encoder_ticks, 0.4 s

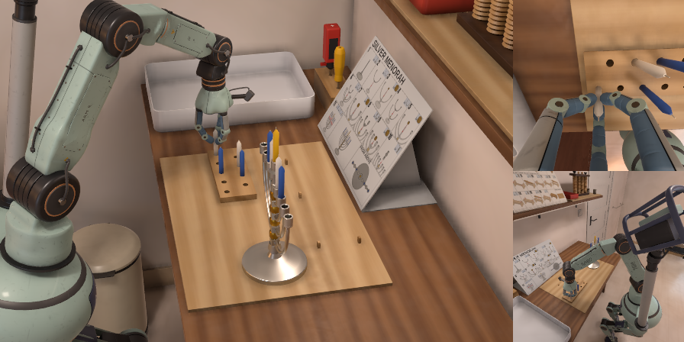R joints -34 17 97 -8 57 163, 398 264 76, 0 0 -100, -58 -81 0, 7, tips 0 -12 146, 10 5 146, -9 6 146. Torso joints 143. Base. Camera 27 -1601 1201, 21 81 -54, 97 -25 0
1664,2237,3156,1960,2693,3904,7,0,-12,146,10,5,146,-9,6,146,143,0,0,2048

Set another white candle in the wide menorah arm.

1662,2211,3142,1963,2733,3899,0,0,-3,141,-2,-2,138,3,-1,139,143,0,0,2048
